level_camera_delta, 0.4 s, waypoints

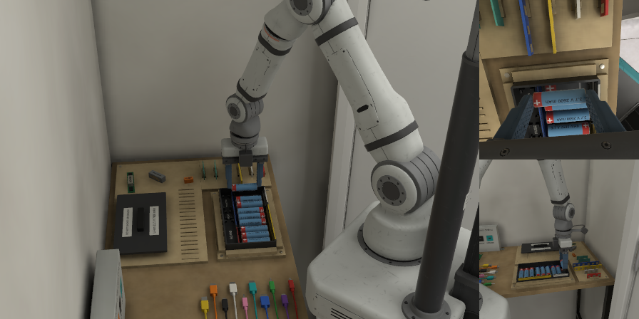R 15 1047 1430, 0 100 0, 100 0 9, 64. Base. Camera 1102, 0 56 83, 100 0 0

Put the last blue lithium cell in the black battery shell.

R511519501500499500490 B500500500
